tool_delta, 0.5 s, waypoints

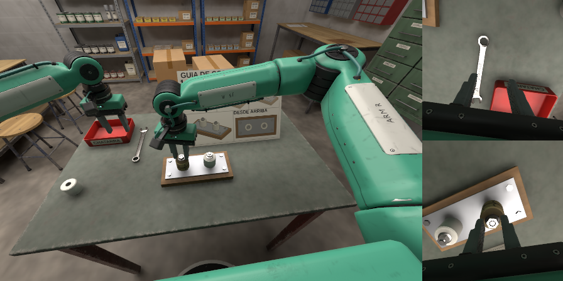R -100 401 337, 0 100 0, -100 0 10, 27. L -330 361 425, 0 100 1, -99 1 -13, 50. Base. Camera 491, 0 70 71, 100 0 0

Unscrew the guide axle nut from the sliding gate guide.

R500500501500500623500 L500500500
